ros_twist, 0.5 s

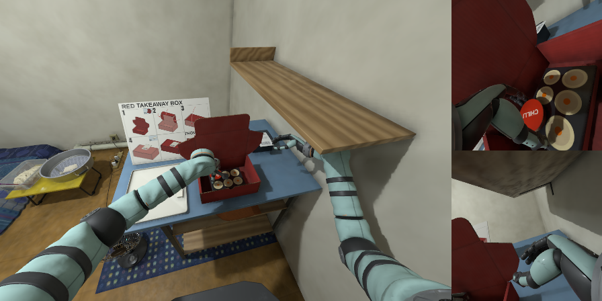R 570 -317 984, 28 86 -42, 95 -31 0, 26, tips 13 20 105, 18 58 106, 4 58 105. L 560 -62 852, 0 0 -100, -93 37 0, 70, tips 13 2 104, 18 -81 105, 3 -80 105. Base. Head -11 36. Camera 139 -18 1386, 72 -15 -68, -19 -98 2

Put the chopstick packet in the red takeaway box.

right_twist: {linear: {x: 0.000, y: 0.000, z: 0.000}, angular: {x: 0.00, y: 0.00, z: 0.00}}
right_gripper: {position: 0.025}
right_thumb: {thumb_x: 0.000, thumb_y: 0.000, thumb_z: 0.000}
right_index: {index_x: 0.000, index_y: 0.000, index_z: 0.000}
right_middle: {middle_x: 0.000, middle_y: 0.000, middle_z: 0.000}
left_twist: {linear: {x: -0.014, y: 0.003, z: 0.093}, angular: {x: 0.00, y: 0.00, z: -0.08}}
left_gripper: {position: 0.070}
left_thumb: {thumb_x: 0.000, thumb_y: 0.000, thumb_z: 0.000}
left_index: {index_x: 0.000, index_y: 0.000, index_z: 0.000}
left_middle: {middle_x: 0.000, middle_y: 0.000, middle_z: 0.000}
cmd_vel: {linear: {x: 0.000, y: 0.000}, angular: {z: 0.000}}
head: {pan: 0.00, tilt: 0.00}
